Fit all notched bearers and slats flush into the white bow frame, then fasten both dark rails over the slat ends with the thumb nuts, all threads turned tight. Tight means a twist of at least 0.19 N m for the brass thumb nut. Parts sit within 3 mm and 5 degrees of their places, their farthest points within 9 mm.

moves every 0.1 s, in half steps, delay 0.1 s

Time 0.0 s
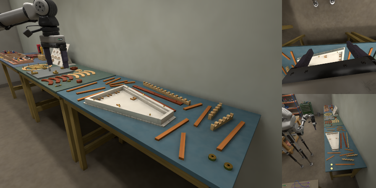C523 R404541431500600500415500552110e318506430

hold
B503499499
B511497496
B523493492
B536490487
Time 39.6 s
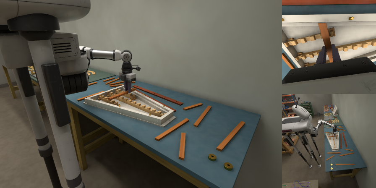C523 R477602496500600499575499434018e388534482

R500512500
hold
hold
R500500500
hold
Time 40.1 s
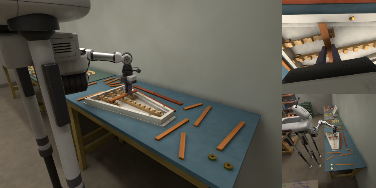C523 R477603496500600499575499433018e388535482

R500502500
R500506500502500501500
R500510500
R500514500
R500516500
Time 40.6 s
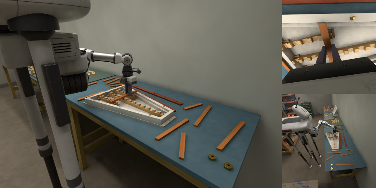C523 R477605496500600500575500434018e389536482

R500516500
R500514500
R500512500
hold
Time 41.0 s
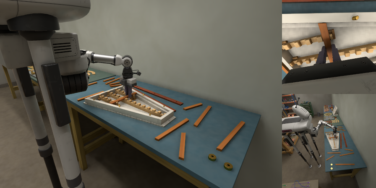C523 R477608495500600500575500433018e389537482

R500502500
hold
hold
R500500500500500500510
R500500500500500500506
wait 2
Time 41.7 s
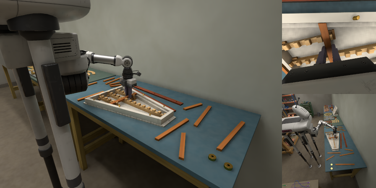C523 R477608495500600500575500433028e389537482

hold
hold
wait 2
R499476502
R497450507500502500513
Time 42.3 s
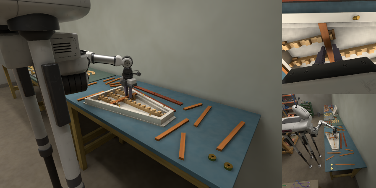C523 R477607496500600500575500433024e389537482

R489436537500504500500
R479440569500508500500
R470460600500514500500
R463480617500520500500
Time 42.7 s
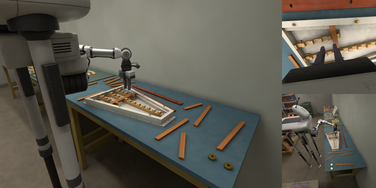C523 R473596508500600500571500429037e387532481

R462494625500524500500
R461498627500526500500
R461500627500526500500
R460502629502526501500
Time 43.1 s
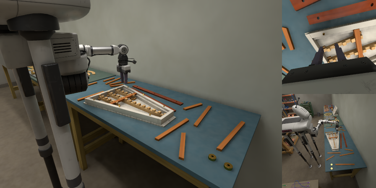C523 R465594534500600499557499418037e391534483

R462502630502526501500
R463502628502526501500
R463506621502522501500
R467514614502520501500
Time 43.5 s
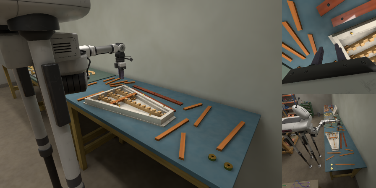C523 R457595559500600499542499409037e403537488

R473532589502514501500
R483546560502508501500
R491550531
R498542514
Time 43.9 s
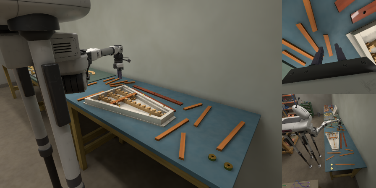C523 R453603573500600499536499407037e415543492

R501526503
R500510500
hold
hold
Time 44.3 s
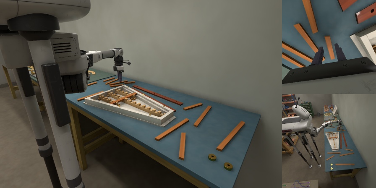C523 R453606573500600499536500407037e415544492

R502514501
R502528501
R500540500
R500542500
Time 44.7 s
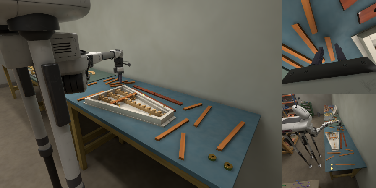C523 R453611573500600499536500407037e415547492

R500536500
R500526500
R500514500
hold
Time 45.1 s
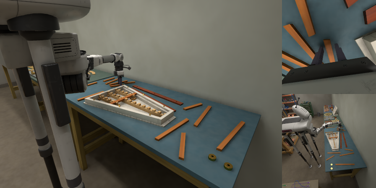C523 R453616573500600499536499407037e415550492

R500500500
R498500499500500500463
hold
hold
hold
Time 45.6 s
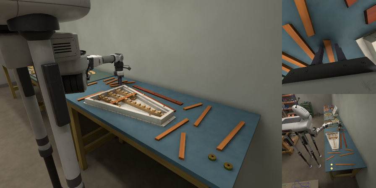C523 R453617573500600499536499407036e415550492

hold
hold
hold
hold
R500480500
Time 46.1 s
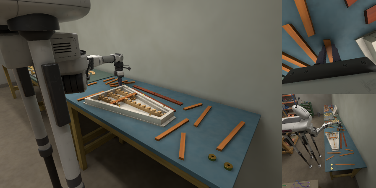C523 R453617573500600499536499407018e415550492

R500460500
R500432500
R505418493
R521414466500498500500
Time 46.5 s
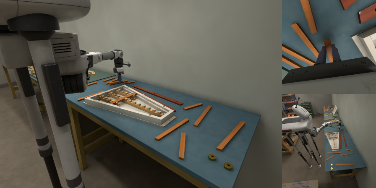C523 R453604573500600500536500407018e414543492

R540428432500494500500
R553456407499492502500
R561480393498490499500
R563498388498488499500e458494486
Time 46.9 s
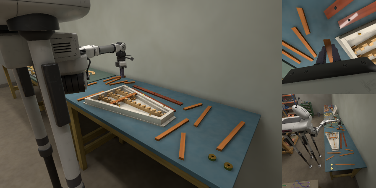C523 R463594556499600500541501409018e404536488

R564502386498486499500e468498489
R564502386498486499500
R566502387498486499500
R566502387498486499500
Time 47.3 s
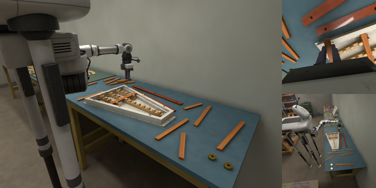C523 R476594533500600500549500413018e399535486

R566502387498486499500
R566502387498486499500
R566500387498486499500
R566500387498486499500
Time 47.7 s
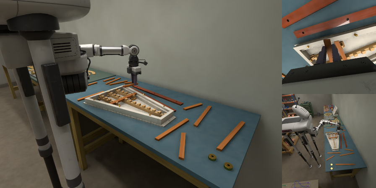C523 R489594510500600500558500418018e402532487

R563500388500486500500
R563500388500486500500e551494513
R565500389498486499500
R565502389498486499500
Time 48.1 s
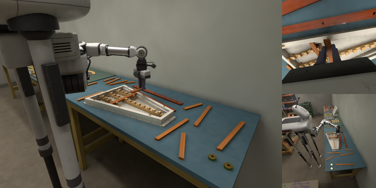C523 R502594487500600500566500425018e412530490

R563502388498486499500
R563502388500488500500
R562502391500488500500
R558508401500490500500
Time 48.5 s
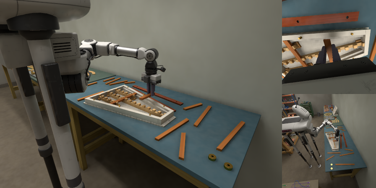C523 R515594464499600500572500431018e430528491

R549516415498492499500
R535530439498494499500
R523540462
R510536482
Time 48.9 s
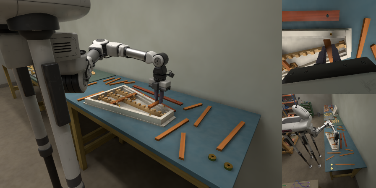C523 R523600451499600499575500434018e443529491

R504526495
R500512500
hold
hold
